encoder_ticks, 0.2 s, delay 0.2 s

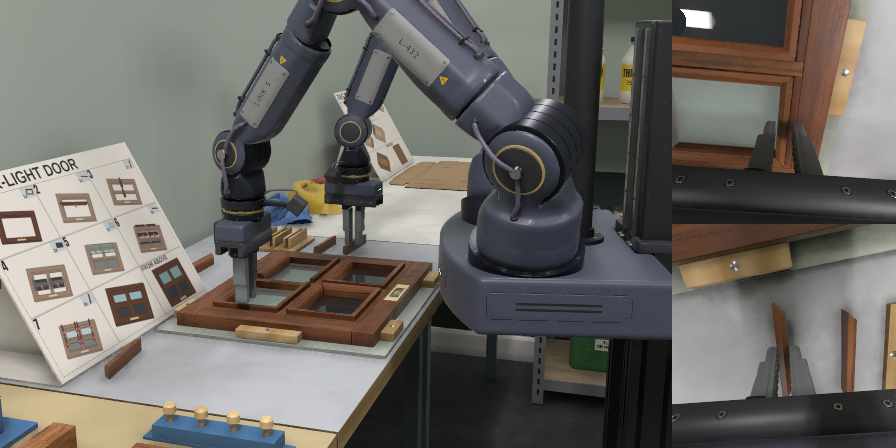R joints 21 32 -12 118 -29 23 104, 349 -370 36, 0 0 -100, 95 -31 0, 11. L joints -26 54 -14 95 -13 37 15, 481 67 55, 0 0 -100, 21 98 0, 17. Torso joints 570. Base. Camera 201 1331 460, 11 -97 -22, -99 -11 -1
2286,2412,1910,3392,1716,2304,3226,11,1757,2668,1888,3133,1905,2471,2218,17,570,0,0,2048

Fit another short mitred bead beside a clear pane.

2232,2309,1940,3457,1690,2372,3156,0,1872,2627,1944,3066,1845,2554,1971,22,570,0,0,2048
